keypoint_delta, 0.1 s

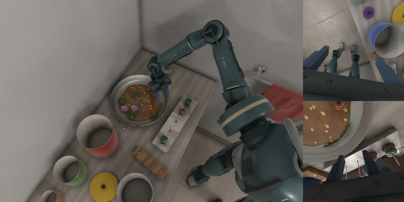R 69 976 524, 24 91 -34, 83 -1 56, 42. L 27 780 -73, 0 100 0, -42 0 91, 110. Base. Camera 1083, 0 89 46, 100 -1 0

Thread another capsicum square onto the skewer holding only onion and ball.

R483505516478499499488501481 B500500500
